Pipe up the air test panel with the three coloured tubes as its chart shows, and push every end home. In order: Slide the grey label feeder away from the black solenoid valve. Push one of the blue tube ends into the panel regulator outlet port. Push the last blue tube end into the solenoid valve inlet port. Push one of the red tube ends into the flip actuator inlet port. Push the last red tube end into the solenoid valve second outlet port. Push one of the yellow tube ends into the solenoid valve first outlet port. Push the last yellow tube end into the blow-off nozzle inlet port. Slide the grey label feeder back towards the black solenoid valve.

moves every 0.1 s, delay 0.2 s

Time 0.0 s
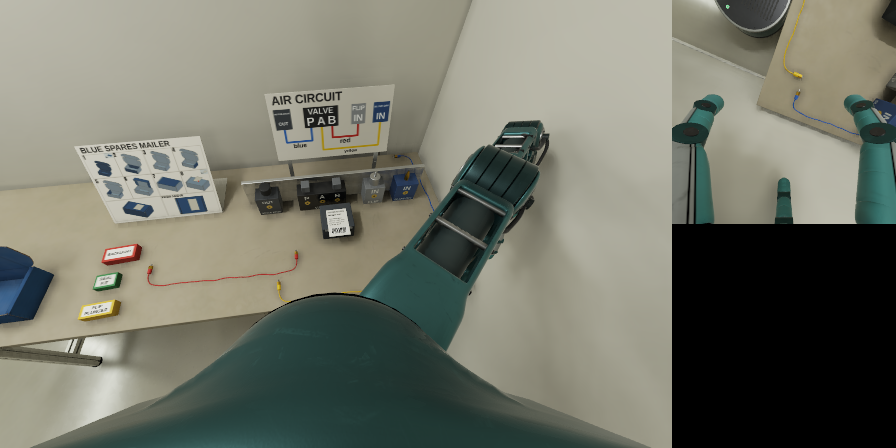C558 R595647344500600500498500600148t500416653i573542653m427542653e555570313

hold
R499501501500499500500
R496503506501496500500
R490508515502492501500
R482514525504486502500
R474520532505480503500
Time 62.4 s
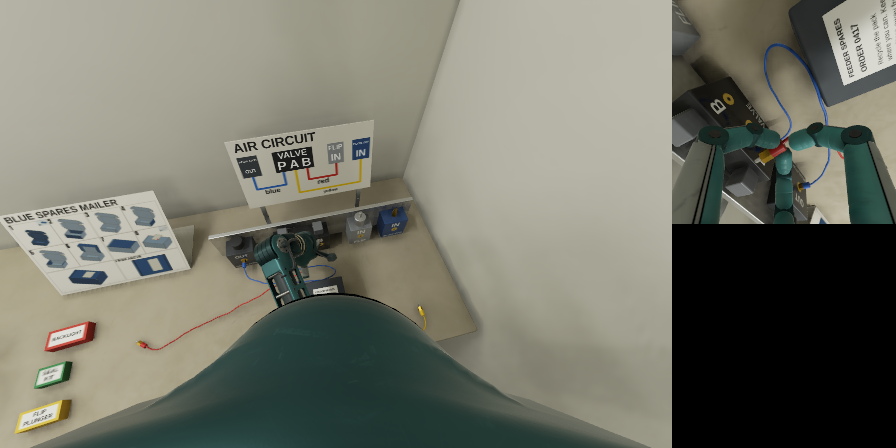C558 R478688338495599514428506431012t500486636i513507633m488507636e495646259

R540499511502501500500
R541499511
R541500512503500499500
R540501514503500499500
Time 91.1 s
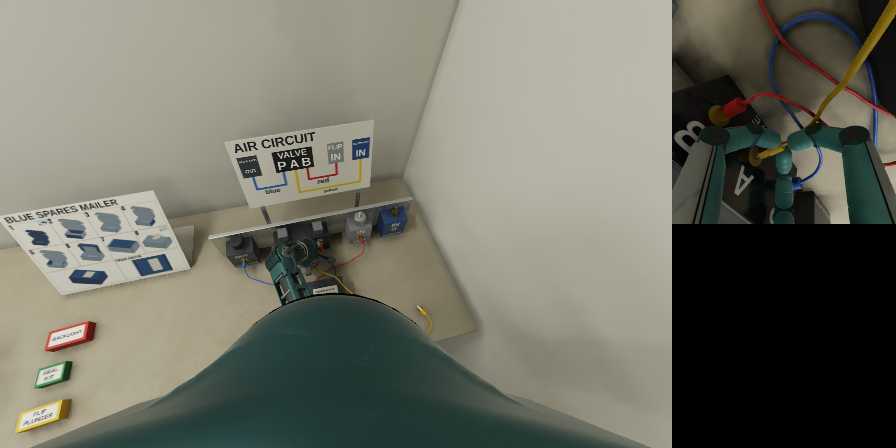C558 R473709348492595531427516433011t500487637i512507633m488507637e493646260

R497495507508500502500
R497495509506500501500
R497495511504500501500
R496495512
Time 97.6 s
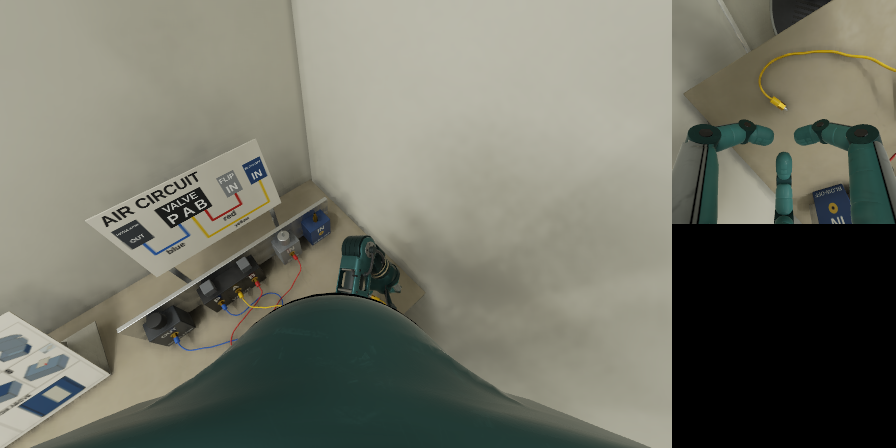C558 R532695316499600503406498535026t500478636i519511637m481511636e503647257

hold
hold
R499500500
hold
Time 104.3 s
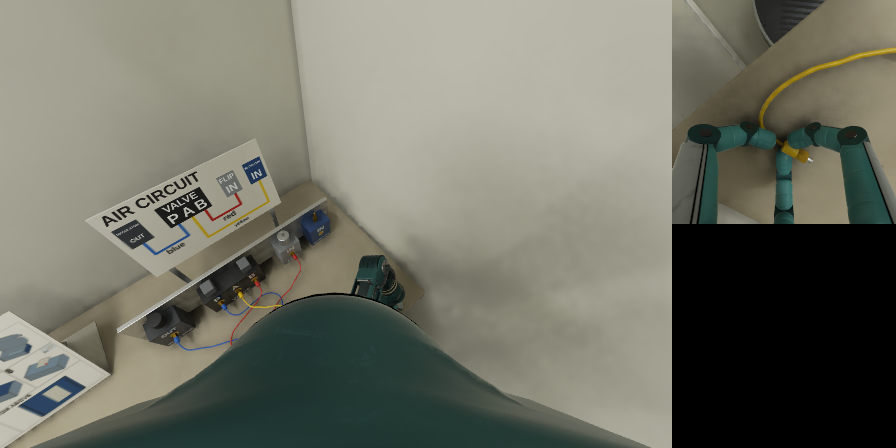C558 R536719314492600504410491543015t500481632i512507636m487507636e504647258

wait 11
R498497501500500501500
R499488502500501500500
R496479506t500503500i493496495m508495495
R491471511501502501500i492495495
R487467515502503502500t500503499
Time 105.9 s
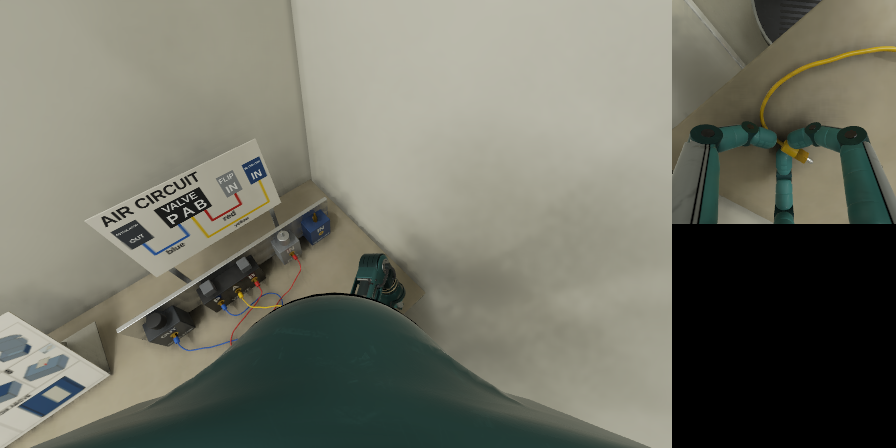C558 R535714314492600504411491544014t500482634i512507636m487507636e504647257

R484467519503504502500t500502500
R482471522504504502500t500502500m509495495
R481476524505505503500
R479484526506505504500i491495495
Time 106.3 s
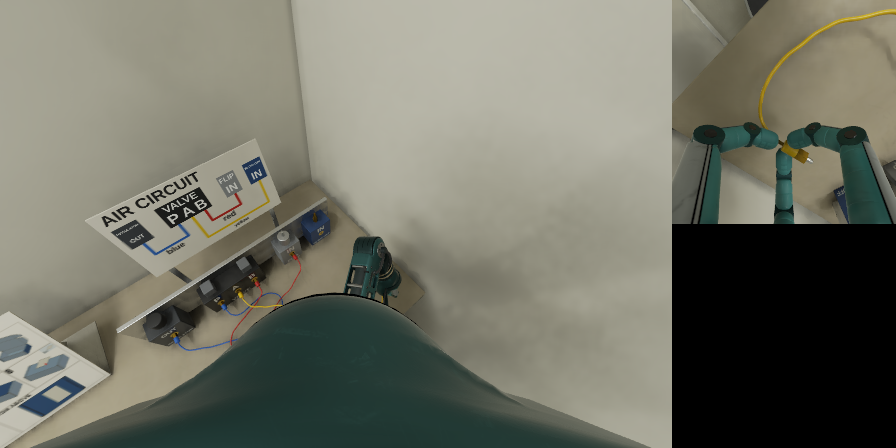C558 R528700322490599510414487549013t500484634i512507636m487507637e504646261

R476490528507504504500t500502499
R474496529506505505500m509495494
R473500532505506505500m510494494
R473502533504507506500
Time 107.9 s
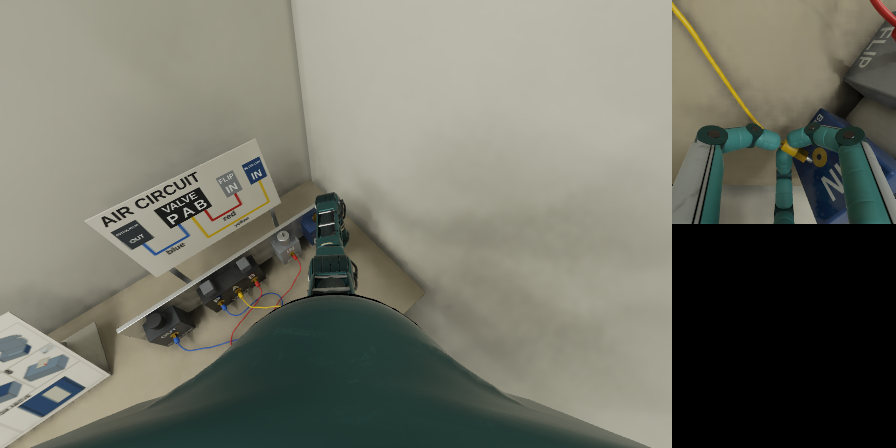C558 R493712363480595524439469573011t500486634i511507637m487507638e497628301

R500501500
hold
Rt500501500
hold
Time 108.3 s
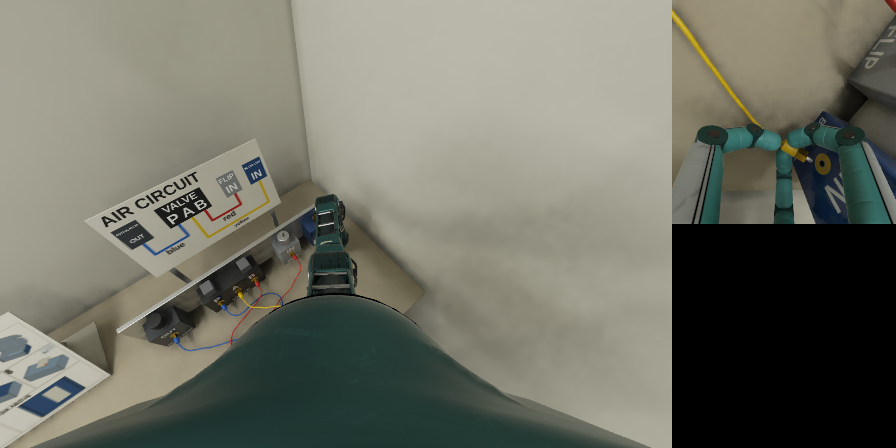C558 R492713363480595524439469573011t500487633i511507637m488507638e497628302

hold
hold
hold
hold
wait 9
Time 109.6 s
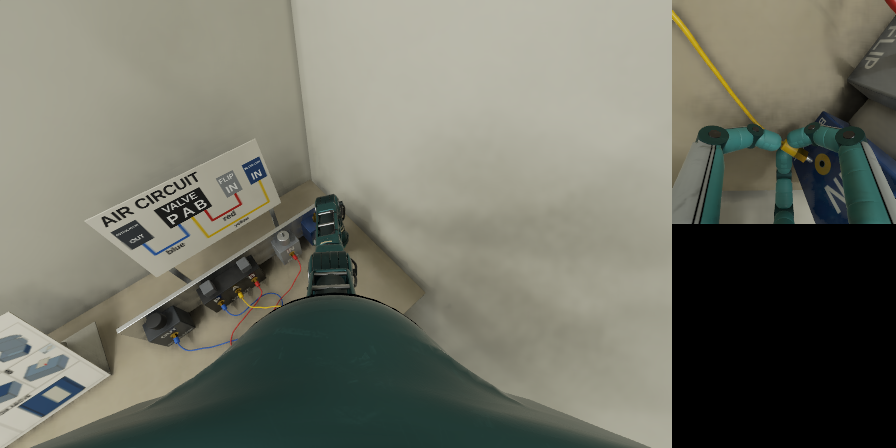C558 R493713363480595524439469573010t500487634i511507638m488507638e497628301

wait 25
R497500503
R494499505
R493499506
R494500506
R496499504
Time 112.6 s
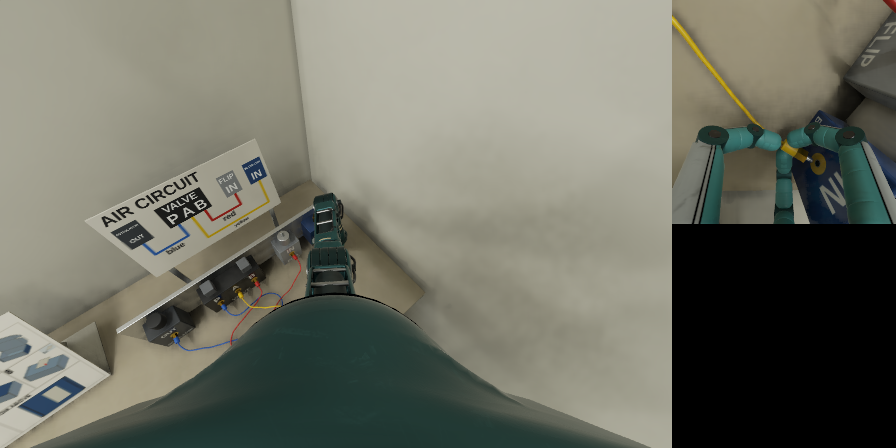C558 R491712365480595524439469573010t500487634i511507638m488507638e496625304

R498498503501500501500
R499496503503500502500
R499492502504500503500
R499490502505500504500i490494493
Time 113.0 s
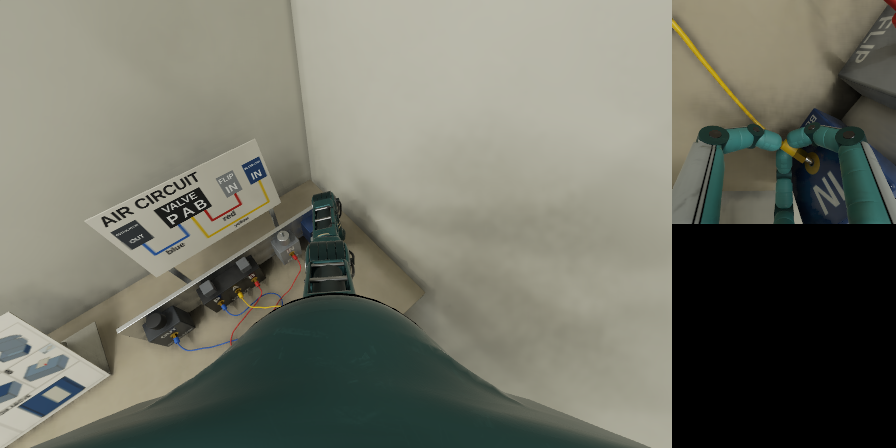C558 R490712366479594525440467573010t500488634i511506638m488507638e496625304

R498490504506500504500
R498491504506500504500
R497492505505500504500t500501500
R496494506504500503500i489494492
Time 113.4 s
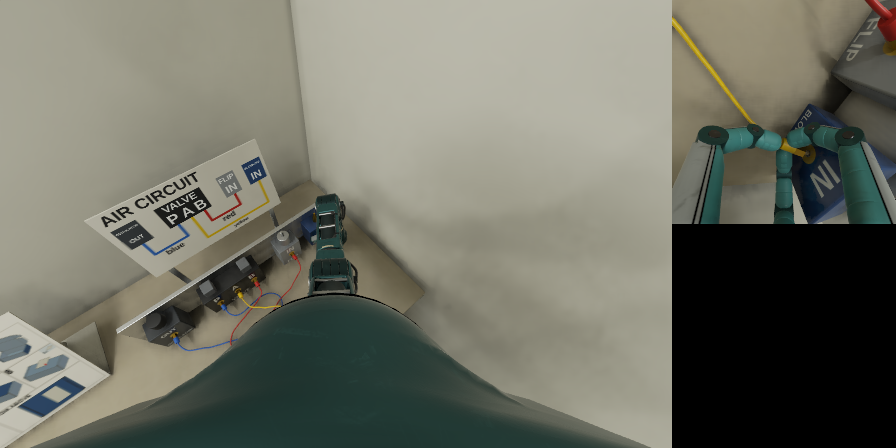C558 R490709366473591532442458570010t500487633i511507639m488507639e497631297

R494495509504500502500
R492494511
R491493512
R491492513
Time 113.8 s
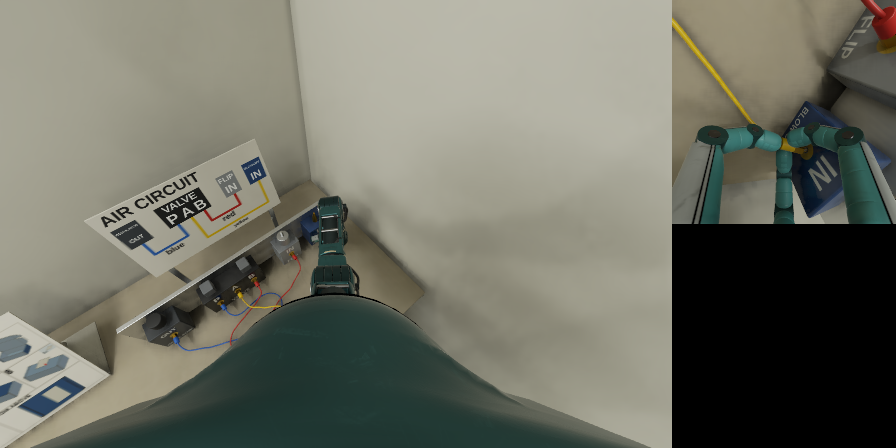C558 R489709366472590533443456570010t500487633i511506639m488507639e497632296

R491492514
R491491514
R492491512
R492490512503499501500
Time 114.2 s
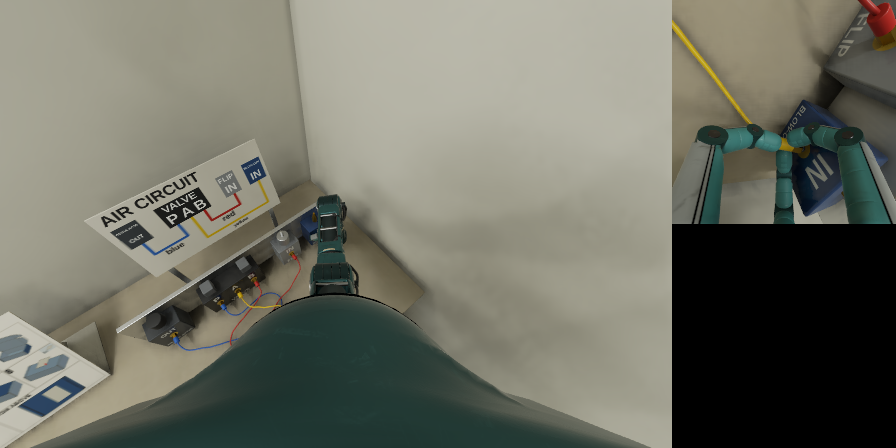C558 R488708367472590533443457570010t500487632i511506639m487507639e497631297

R493491511
R497495505
R501499500t500500502m512493491
R502500499
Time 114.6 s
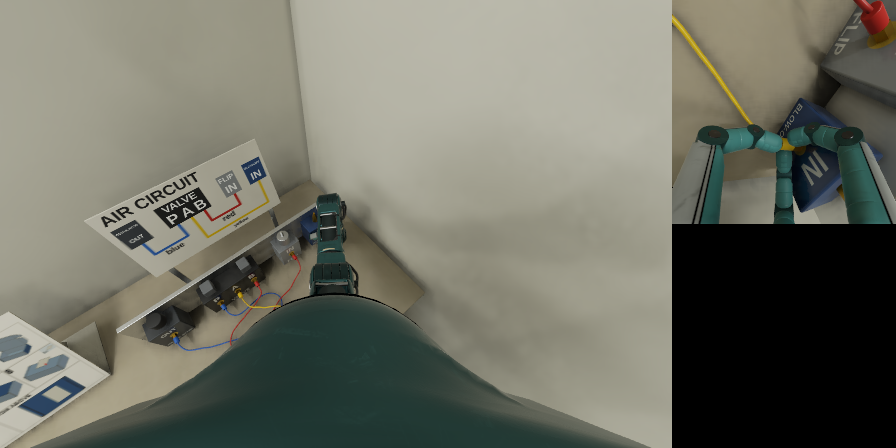C558 R488707367471590534443456569010t500488632i512507640m487507640e497632296

hold
hold
hold
hold
hold
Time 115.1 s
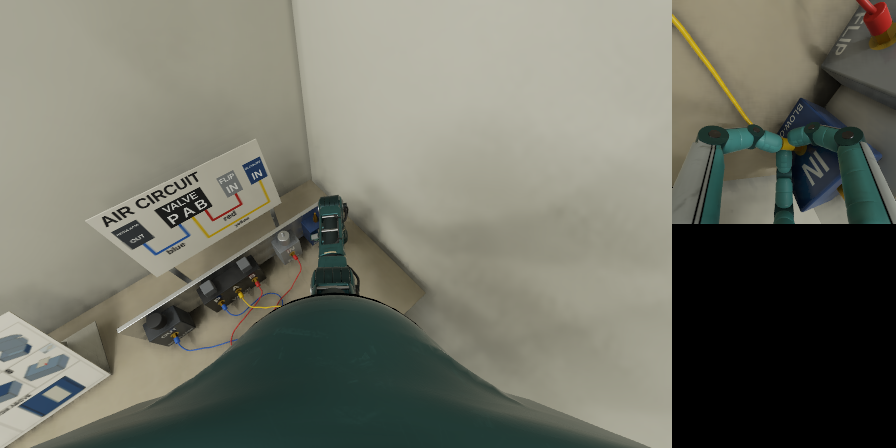C558 R489708367471589535443455569010t500488632i512507640m487507640e498633295

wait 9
Ri489494491m511494491
R502497499t500497503i495497494m506497494
R503492497t500493504i503502496m498501496
R505484495501500500500t500491504i506504496m495503496
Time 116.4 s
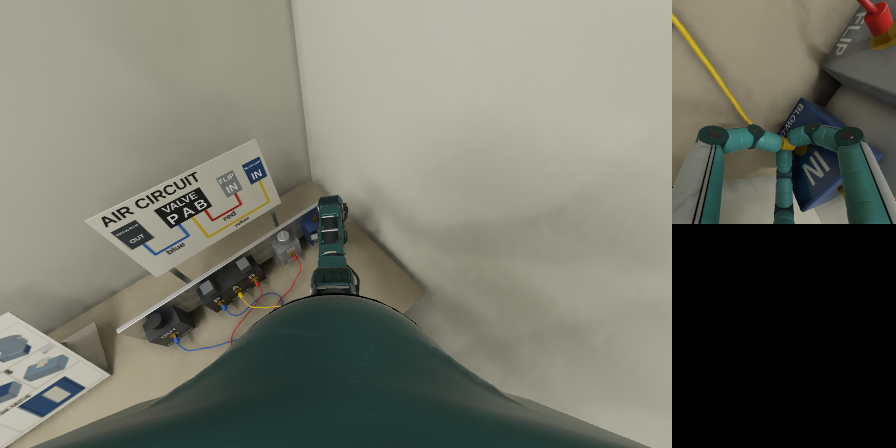C558 R489707367471589535443455569011t500488632i512507640m487507640e499633294

R507475490502498499500t500491504m494503498
R509469483503495497500t500496501
R505464477505490495500
R500465471507485494500
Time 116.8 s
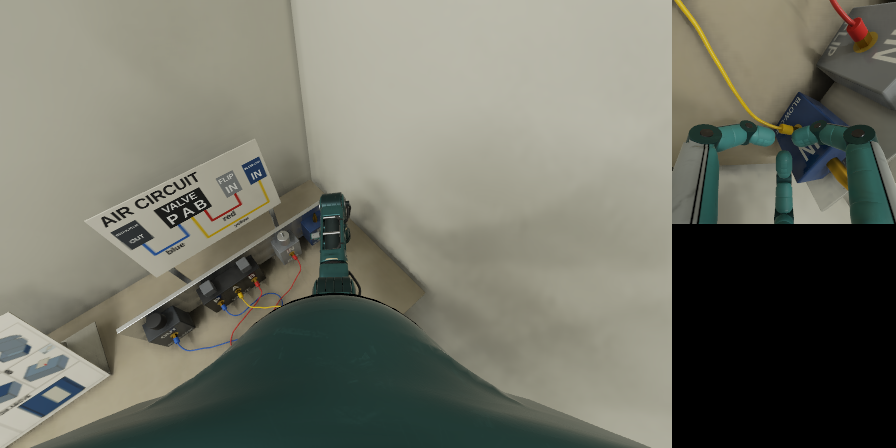C558 R492697363472589537440454565025t500478637i518510636m482510636e499637287

R494473465507480492500
R490482459506477490500
R488490455504475489500
R487495453501474488500
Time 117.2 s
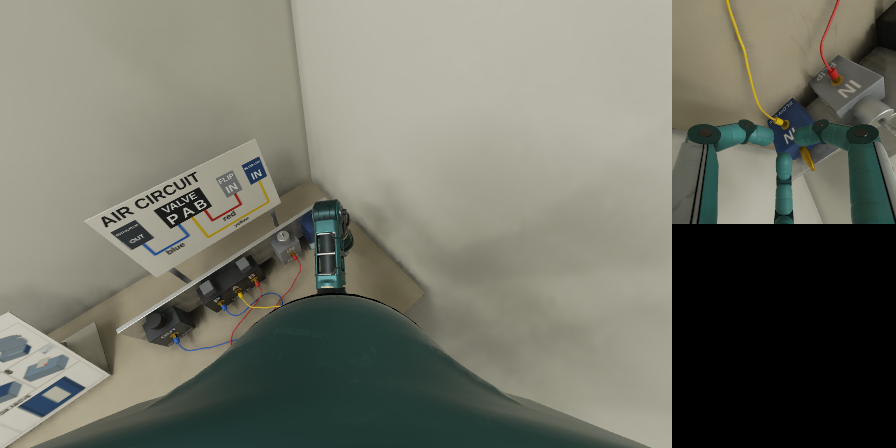C558 R491685348472588538420457541026t500478636i518511636m481511636e498644270

R486498454499473487500
R486499456499473486500
R487500457500472487500
R487500457500471487500
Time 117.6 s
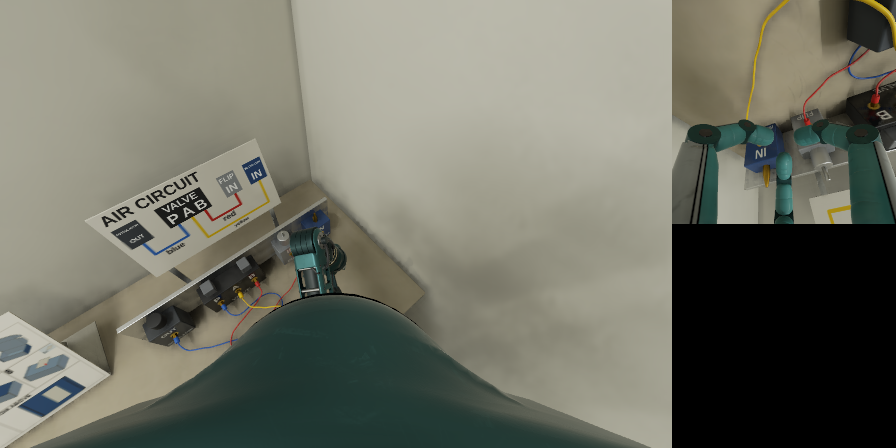C558 R485683328477593528403475505026t500478636i518511636m481511636e499647253

R487500457500471487500
R487500457501470487500
R487500457501469488500
R487500457502469490500
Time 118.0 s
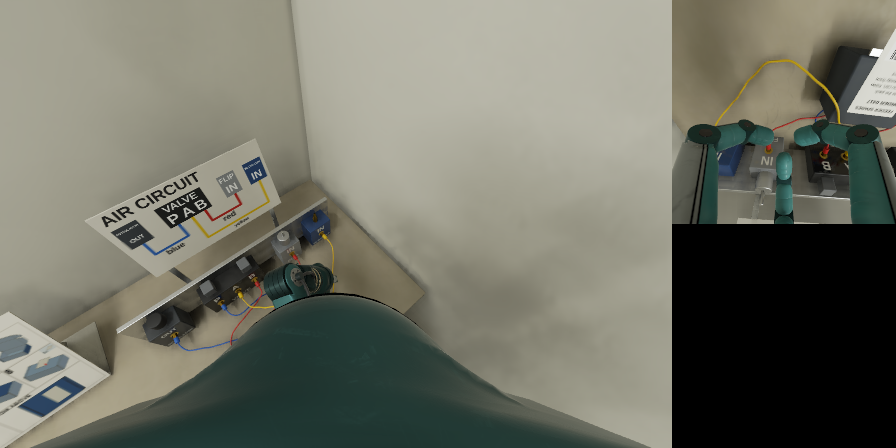C558 R480683309486597521408495462026t500478636i518511636m481511636e507647238

R487501456503469492500
R488501456503468494500
R489504457501469497500
R489509460500472499500
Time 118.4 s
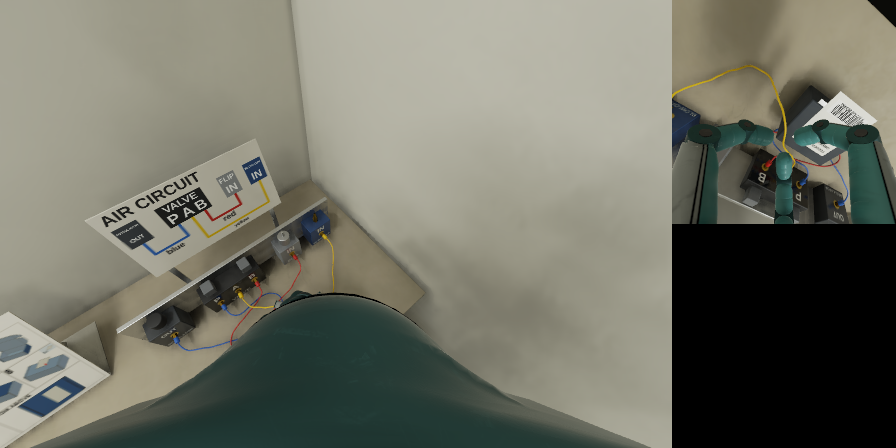C558 R475683289491598520436510424026t500478636i518511636m481511636e525642233

R491514467500480500500
R493516476500488500500
R496510488499494501500
R498504496
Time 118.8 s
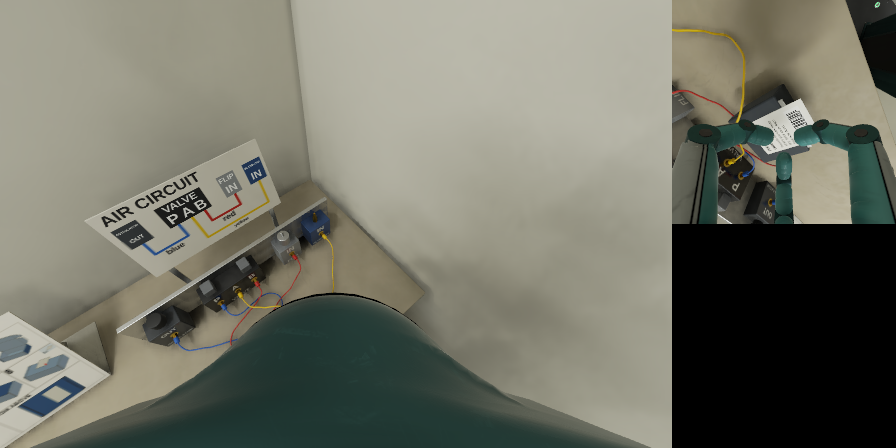C558 R471688275486597518463512408026t500478636i518511636m481511636e538639245

hold
R500500499
Rt500500501i501500501
Rt500489507i510506507m491505507
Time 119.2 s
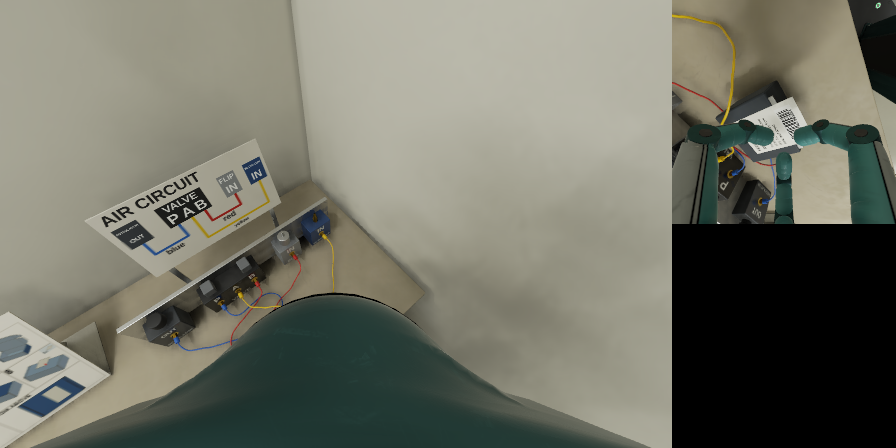C558 R471689274485597517465511407026t500478636i518511636m481511636e539638246

Rt500461514i534520515m466519515
Rt500435508i555532509m445532510
Rt500431494i562536496m438536496
Rt500452486i544525488m456525488
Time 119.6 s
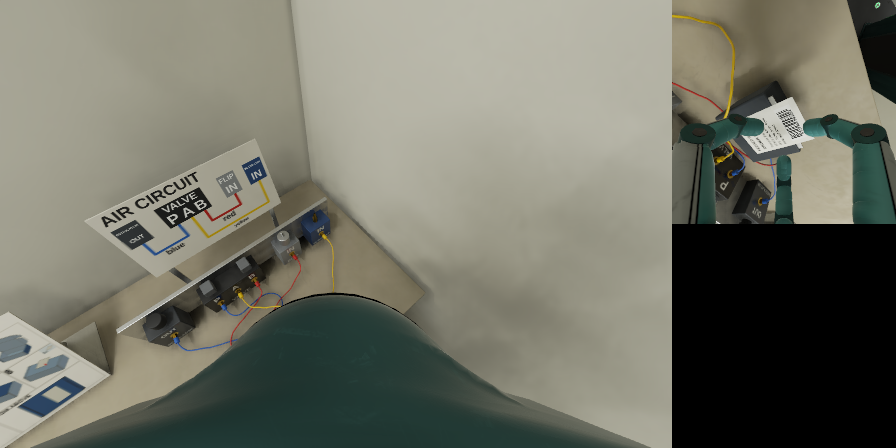C558 R471689274485597517465511407120t500429650i558534651m442533652e539638246

Rt500477489i526515487m473515487
Rt500490494
hold
R500502499t500503503i497498502m503499501
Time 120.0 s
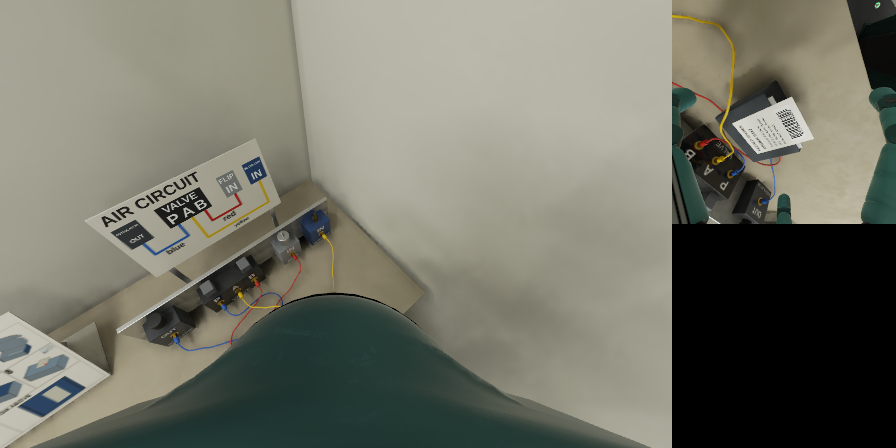C558 R471689274485597517464511407148t500394637i593553638m407554639e539638246

R499510496502502500500t500511509i491495507m509495506
R498521494503504501500t500513511i489494508m510494507
R498530496t500510508i491495507m510494507
R499533498501501501500t500504502i496497502m505497503
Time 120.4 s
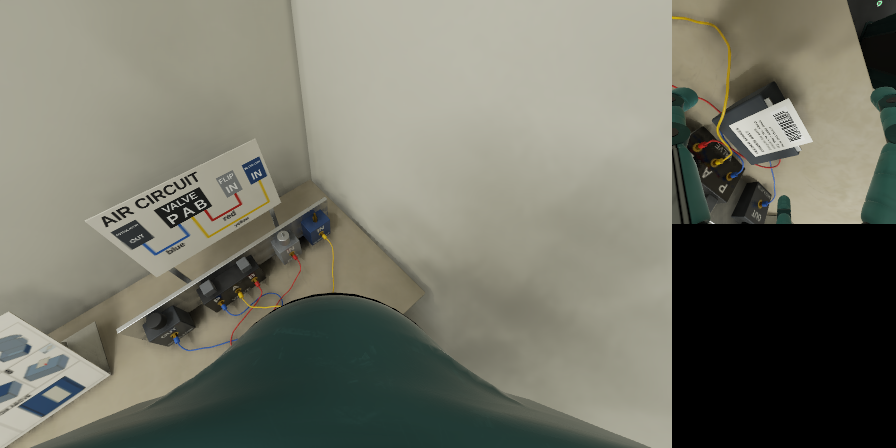C558 R470694273485597520462513409148t500402644i586550643m413550642e538639249

R499529498t500512504i485492506m515491507
R499522499t500499499i497498502m502499501
R500512500t500507502i487493506m512493505
Rt500495498i506503498m495503498
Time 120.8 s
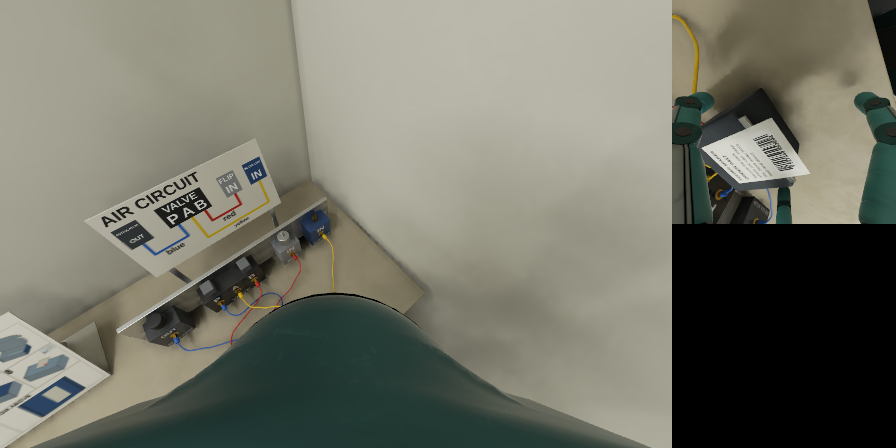C558 R470706272484597521461513409148t500412649i575543649m424544649e536639251

hold
Rt500495499
Rt500502502i500500501m499501500
Rt500509505i493496504m505497504
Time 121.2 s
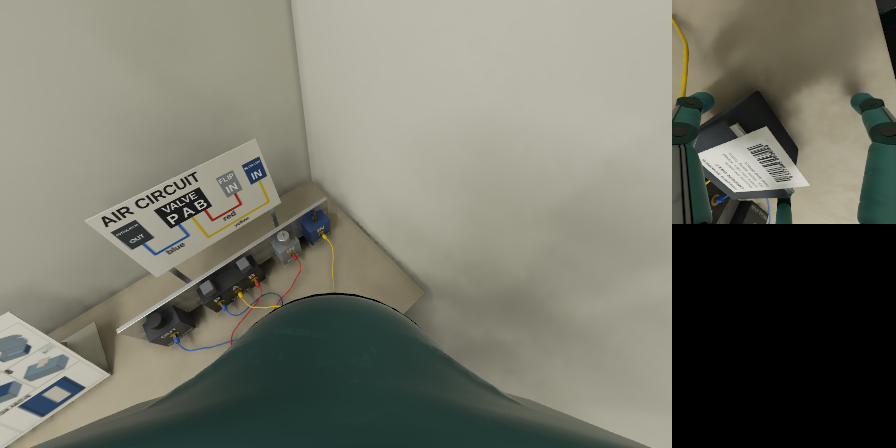C558 R470707272484597521461513409148t500407647i580546648m420546647e536639251

Rt500514505i489494505m509495505
Rt500512503i489494503m510494504
Rt500506501i492495501m509495502
Ri490494500m509495501
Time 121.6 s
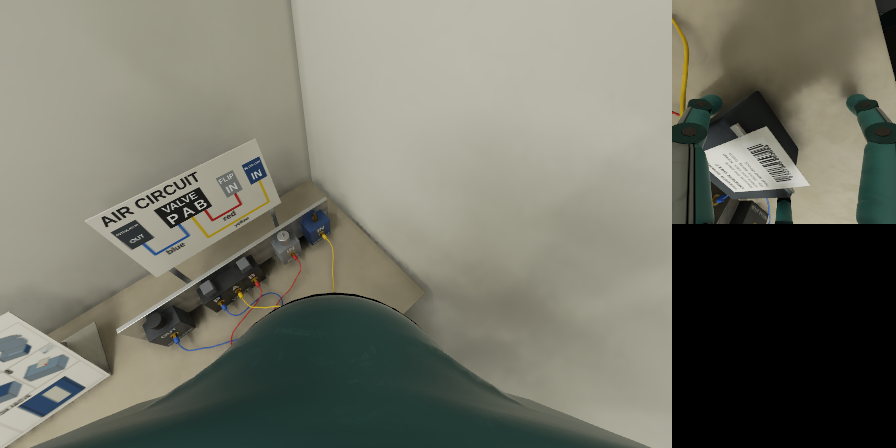C558 R470707272484597521461513409144t500421652i569540652m429541652e536639251

Rt500495499i489494500m511494500
Rt500489497i489494500m500500501
Ri489494500
Ri489494500m498501501
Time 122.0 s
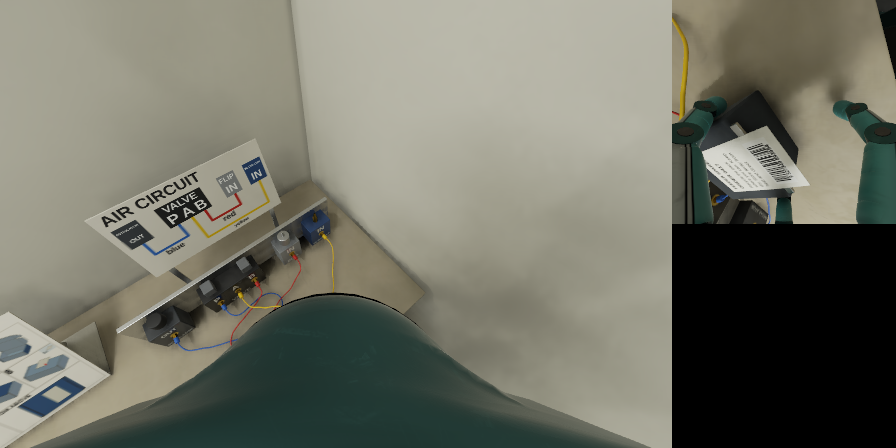C558 R470707272484597521461513409135t500416651i558534652m434538652e536639251

Ri489494500
Rt500515504i495497500m507496502
Rt500526506i485491499m522487504
Rt500535505i474485495m535480502
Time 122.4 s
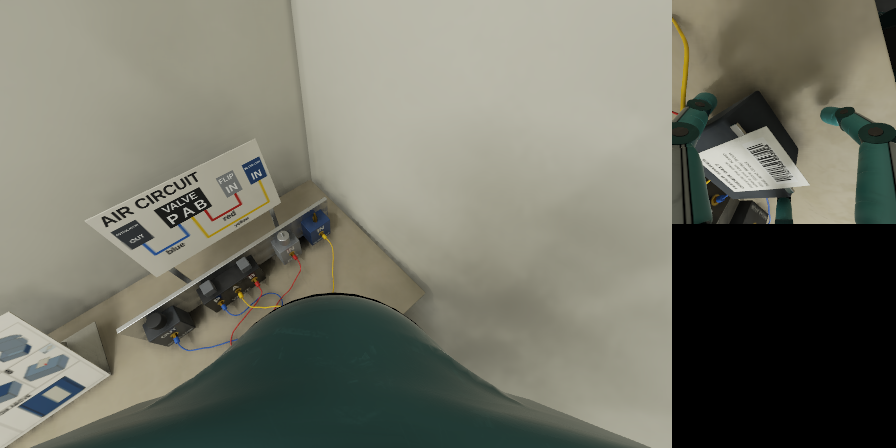C558 R470707272484597521461513409126t500418652i546527652m433539653e536639251

Rt500531504i472484494m539478501
Rt500528503i482489495m539478501
Ri493496498m538479501
Ri500500501m538479501
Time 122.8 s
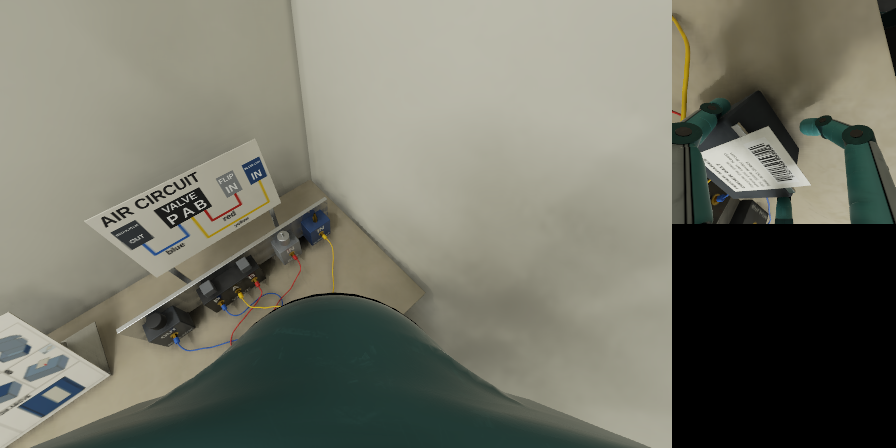C558 R470707272484597521461513409101t500423653i520512647m434538653e536639250

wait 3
Rm539479501
R498500499m539479502
R496499502m539479502
R493499506m539480502
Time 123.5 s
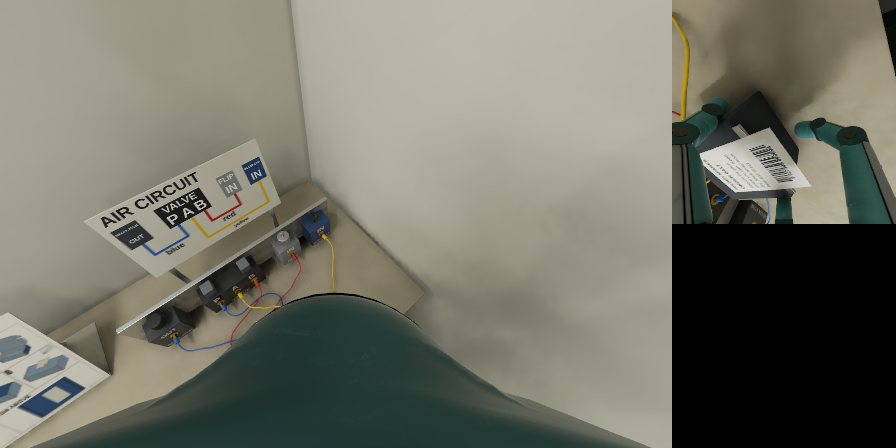C558 R470707272484597520462512408102t500422652i520512648m434538653e537639250

R488499511m539480502
R486499514m540480502
R487499513
hold
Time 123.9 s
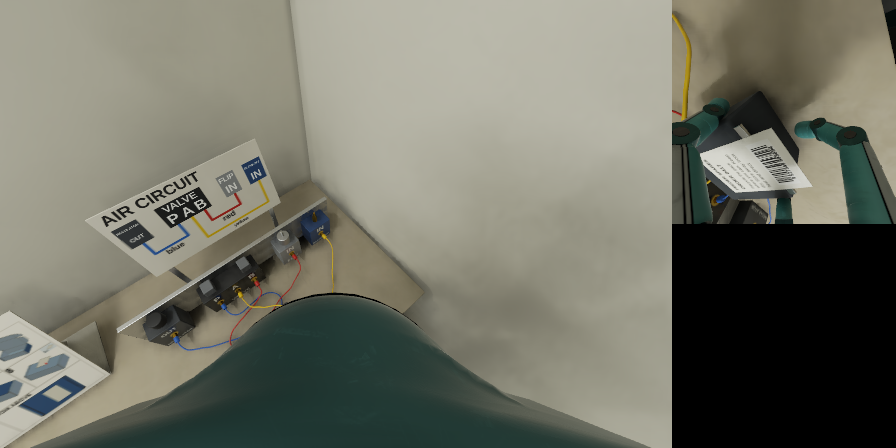C558 R468707275484597520461513409102t500423652i520512648m433539652e534640247

hold
hold
R492499508
R487499513
